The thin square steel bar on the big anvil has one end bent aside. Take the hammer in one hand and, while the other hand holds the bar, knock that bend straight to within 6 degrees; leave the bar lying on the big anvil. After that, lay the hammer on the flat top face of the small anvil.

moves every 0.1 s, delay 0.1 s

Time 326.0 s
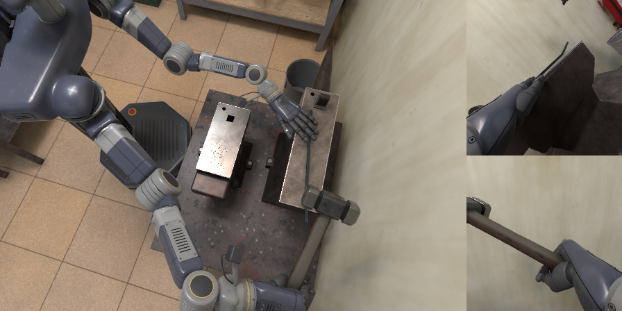C571 R539657236567564538572459444000t512548616i521527613m506538572r490535566l477538564e450675287 L551721348540582459450557565030t556396575i528356596m504346602r482355597l460377585e449706416

Ll501510510
R500497502t505509497i503488491 Li498502503
R503500508504500499500 Li498502502
R507509514502499499500 Li497502503
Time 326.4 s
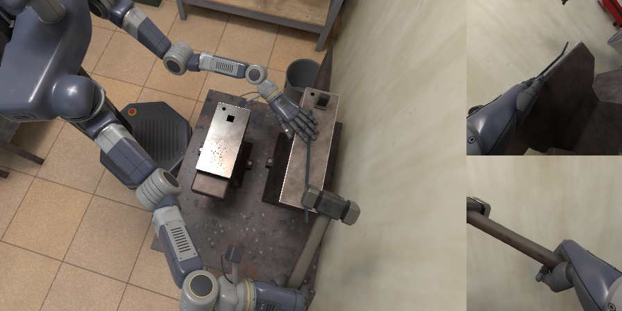C571 R539657237567564538572458444000t512548616i521528615m506538571r490535566l477538564e451676287 L551721348540582459450557565030t556396575i528356597m504347602r482355597l460377585e449706416

R506556493488501508500i503486488 Lm501513513
R500613461471503519500 Li497503503
R490653451460505527500 Li497502502
R485649464458505527500e479566516
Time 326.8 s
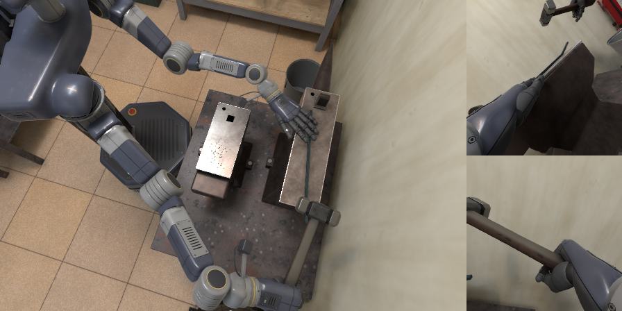C571 R539693227553584511579456457000t512548616i521526613m506537572r490535566l477538564e450687288 L551721348539582459450556566030t556396575i527357597m504346602r482355598l460378585e450706416

R493551491486502510500e489526507 Li497502501
R504445510519497492500i502491493m500501498e504470490 Lr501504504
R509416515525496486500e509458488 Le501494502
R507430516521497487500i503489491m500501498e505468494 Li497503503l502509509
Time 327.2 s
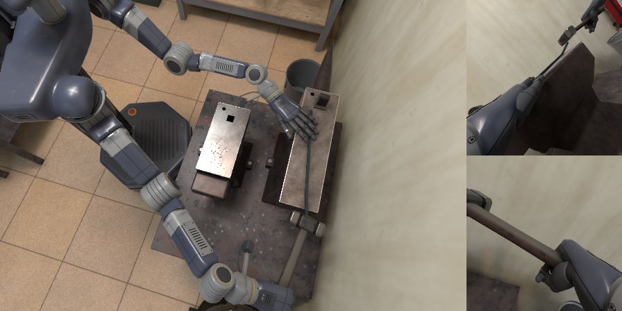C571 R538703224548588502581457460000t512547617i521527614m506538571r490535565l477538564e447696289 L551721347540582459450557565030t556396575i527357597m504346602r482356598l460378585e450707416

R503439518520497489500t506511496i503489491m501501497e504477496 Le501492500
R502447520521497490500t506510496
R503439523522498489500 Li496503503
R501437526523498489500 Lr501503504
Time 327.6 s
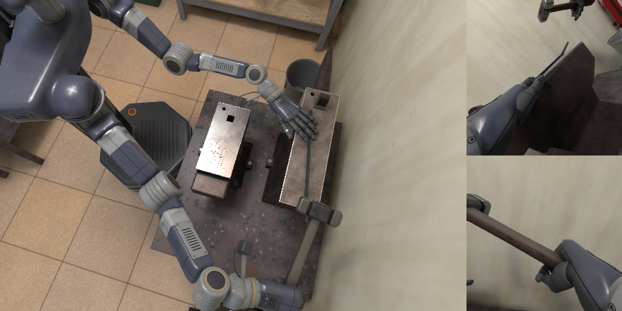C571 R540678232560577523576455452000t512547616i521526613m506538571r490535565l477538564e449686288 L551721348540582459450557565029t556396575i527357597m504346602r482356598l460378585e449706415

R500449522520499491500
R499472512514499495500 Lr501503504
R498537485495501506500 Ll502508509
R497607457473504518500 Lr501504504
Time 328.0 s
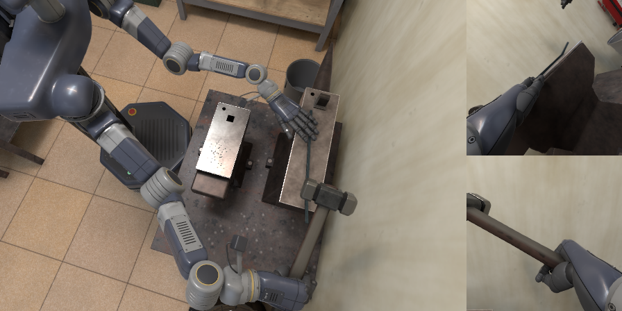C571 R541662239566566535572456447000t512548616i522526613m506538571r490535566l477538564e452681289 L551721348539582459450557565029t556396575i527358597m504347602r483355597l460378585e449706415

R491654451460505527500 Li497502503r501503504
R486651465458505527500 Lr501504504
R493552491485502510500 Li497503504r500504504
R505445511518497492500t504508497m500501498 Li497501502m501513512
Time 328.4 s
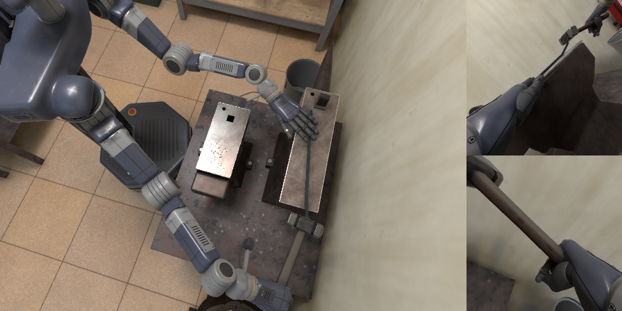C571 R536718221541591488583458464000t513549616i522525613m507539568r491534567l480537569e446700291 L551721348540582459450557565029t556396575i526358598m504347602r483355597l460376584e449706415

R510417516525496487500l500502493 Li497501501
R508431517521498488500t505510496i502490492l501501496 Li497501501
R503441518519498489500m500500497 Li497500500
R501447519520498490500
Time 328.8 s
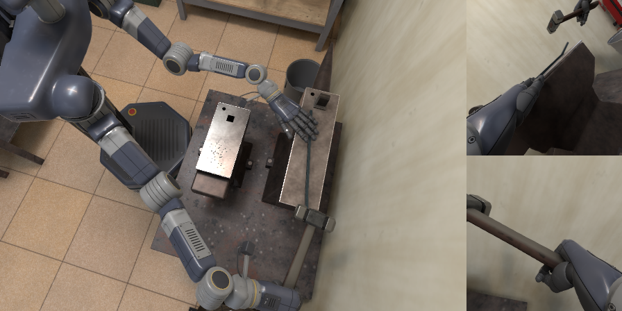C571 R540689228554583513578456456000t512548616i521527613m506538571r490535566l477538564e449689288 L551721348540582459450557565029t556396575i527357598m504347602r483356598l460376584e449706415

R502441523522498489500t506509497 Lr500502503l501510510
R501437526523498488500
R500449522520499491500 Li497500500m501512512l501510510
R499472512514500495500 Lm501512512r500503503
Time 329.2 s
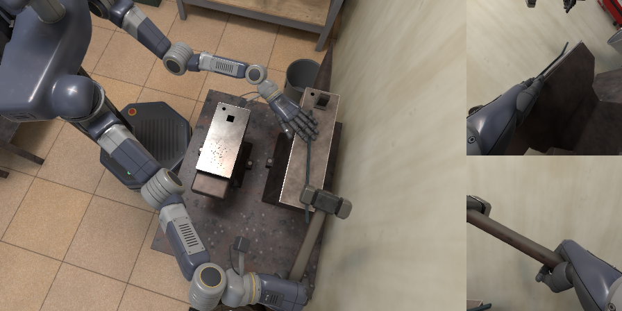C571 R541664238565568533573455448000t512548616i521527614m506538571r490535566l477538564e451682289 L551721348540582459450557565030t556396575i527357597m504347602r482354596l460377585e449706415

R498538485495501506500 Li497500499r500503503
R497608457473503518500 Lr500504504
R491654451460505527500 Li498500500r500504505l501510510
R487650465458505527500e479567517 Li498501501m502513513
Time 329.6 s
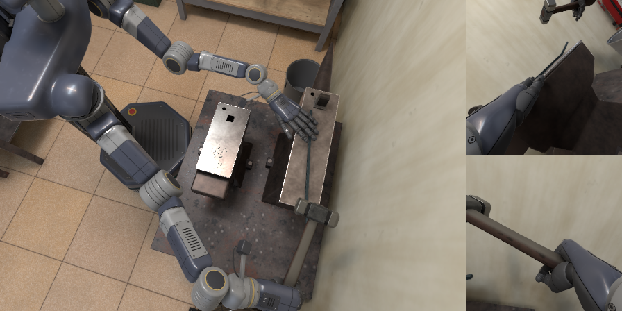C571 R539693227553584511579456457000t512547616i521526613m506538571r490535566l477538564e449686288 L551721348539583460450556566030t556396575i526357596m504346601r482355597l460377584e450705415

R494550491486502510500e490528507 Lr501504505e503496501
R504444510519498492500m501501498e504470490 Ll501510510e503491501
R509414516525496486500l501502492 Li498501502r501504505
R508429516521497488500t505510496l501501496
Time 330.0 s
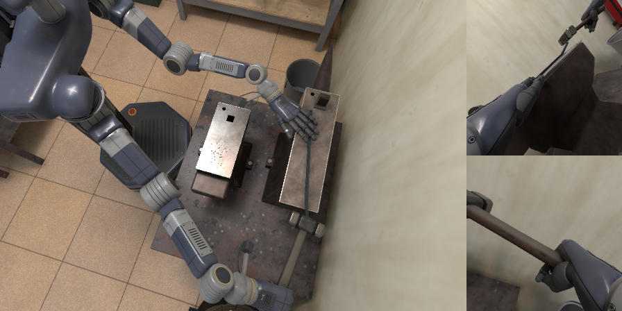C571 R538703224548588503581457460000t512547616i521527613m506538571r490534566l477538564e447696289 L551721348540582459450556565030t556396575i527357596m504346602r482354596l460377585e449706415

R504440518519498489500m500501496 Li498501501r501505506
R502446519520499490500 Li498500501
R502441523522498489500 Lr501506506l502510510
R501437526523498488500
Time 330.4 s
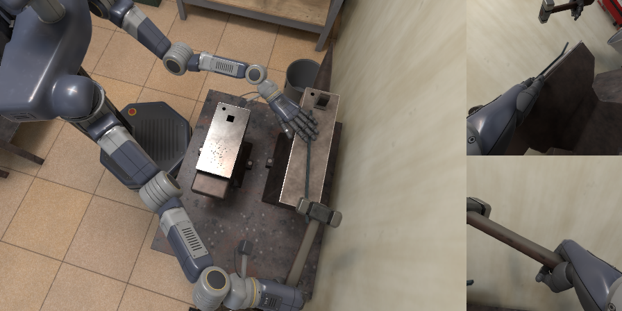C571 R540678232560577523576455452000t512548616i521526613m506538571r490534566l477537564e449686288 L551721348540582459450557565030t556396575i527356597m504346602r482354596l460377585e449706415

R500449523520498491500
R499472513514499495500 Li497501501
R498537485495501506500 Lr500505505l501510510
R497608456473504518500
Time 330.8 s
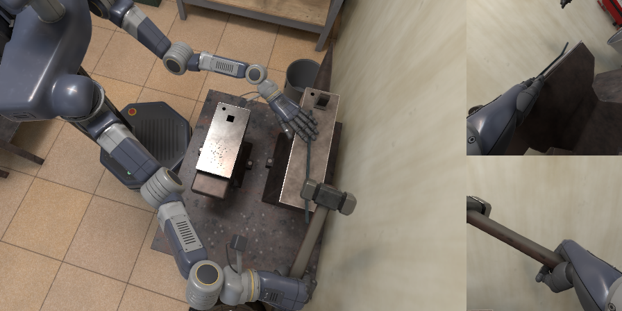C571 R541662240566566535572455447000t512548616i521526613m506538571r490534566l477537564e452681289 L551721348540582459450557565030t556396575i527356597m504346601r483356598l460377585e449706415

R491654451460505527500 Li497501500m502513513
R486649466458505527500 Li498500499
R493550491485502510500 Li497500500r501505505
R505444510518498491500t505508497i502491493m501501498 Li497501501
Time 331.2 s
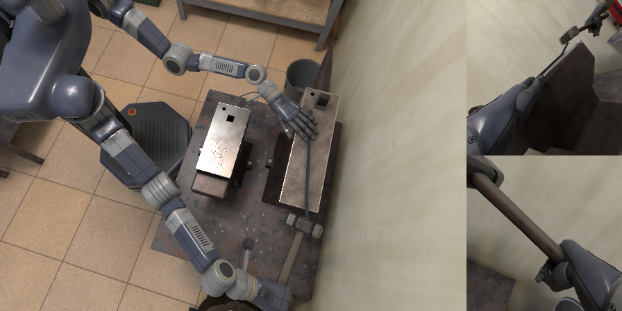C571 R536719221540591488584458464000t513549616i522525613m506539568r491534567l480537569e446700291 L551721348540582459450557565030t556396575i527357596m504346602r482357598l460377585e449706415

R510415516525496486500l501502493
R508429517521498488500i502490492m500501498l501501496 Li497500501m501514513
R503439519520498489500i503488490m500501497 Li497501502
R502446520520498490500 Li497501501r501504505
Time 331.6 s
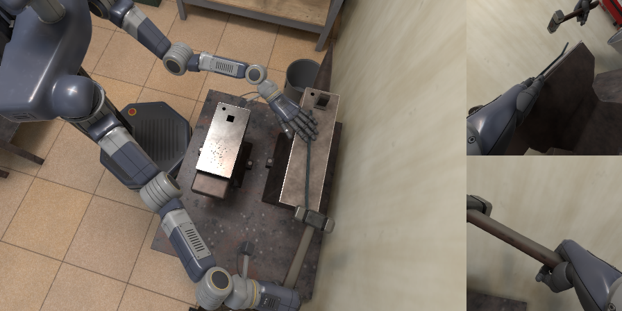C571 R540689228554583513578456456000t512548616i521527614m506538571r490534566l477537564e449689288 L551721348540582459450557565030t556396575i527356597m504347602r482357599l460377585e449706415

R502441523522498489500i503489491 Li497500499
R501437526523498489500 Li497500500r501503504
R500449522520499491500 Lr500502503
R499468514515499494500 Ll502509510
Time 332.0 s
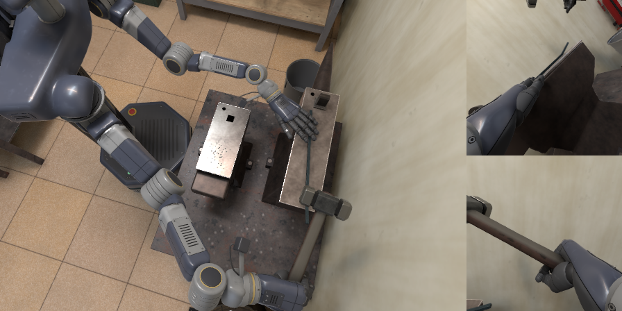C571 R541664238565568533573456448000t512548616i522526613m506538571r490534566l477537564e451682289 L551721348540582459450557565030t556396575i527356597m504347602r482355598l460377585e449706415

R500487507510499497500
Lm502513513r501503504l502510510
R500497501 Ll502509510
Ri502490493 Lr500503503
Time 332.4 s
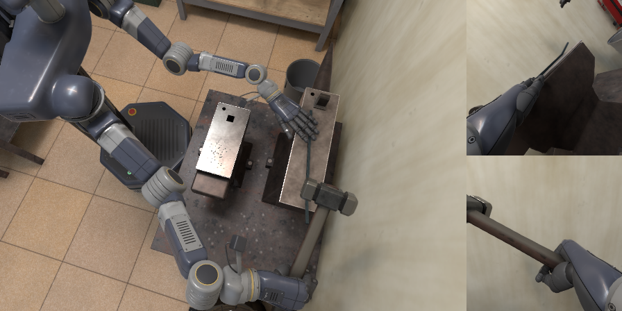C571 R541659241567564538572457445000t512548616i522526613m506538571r490534566l477537564e452680289 L551721348540582459450557565030t556396575i527357597m505347602r482353595l460377585e449706415

Lm501513513r500505505l501509509
Ri503488490 Li497500499r500506506
Ri504485487 Lm501512512
Lr501506507l501509509
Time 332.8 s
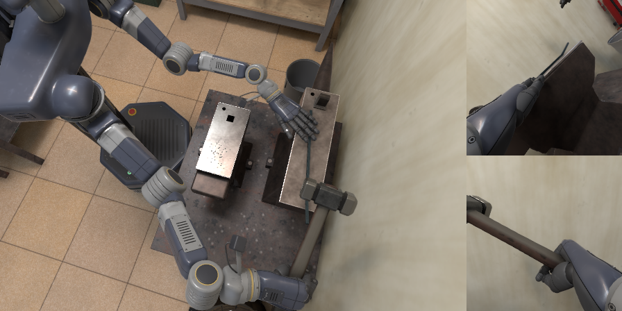C571 R541659241567563538572457445000t512548616i521527614m506538571r490534566l477537564e452680289 L551720348540582459450557565029t556396575i527357597m505347603r482353595l460378586e449706415

R500499500506501500500i502490492
R499503499508502501500 Lr501507507l501508508
R498530489502503506500 Lm501512511r501507507
R497587469483503516500 Lm501511511r501507507
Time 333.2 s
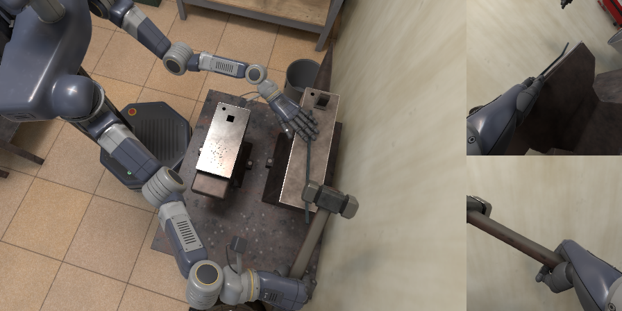C571 R541662240567564538571459443000t512548616i521526613m506538571r490534566l477537564e452681290 L551720348540582459450557565029t556396575i527357597m505347603r482353595l460378586e449706415

R494639458466504526500 Li497499500r501507507
R488661465457504530500e479568515 Lr501506505l501507507
R489610484469502521500e482553517 Lm501511510r501506506e501497502
R500493502503499500500e498496499 Li497499499r500506505l502507507
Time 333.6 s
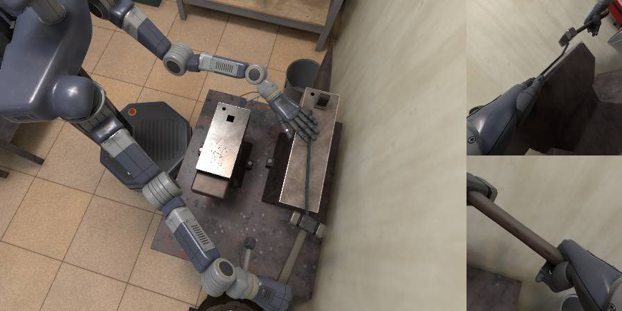C571 R536719224540591493582461459000t513549616i521526613m506539569r491535565l479537566e446700291 L551720348540582459450557565029t556396575i527357598m505347603r482353595l460378586e449707415

R507423510524497488500m500501498l500503491e509460487 Li497500500m501510510r500504503e501493501
R508421513522497486500e507463490 Lr500504503l502506506
R506433514519498488500m501500497l502502496e504473494 Lr500504503
R502444516519498490500e504479496 Li496500500m501510510r500503502e502492501
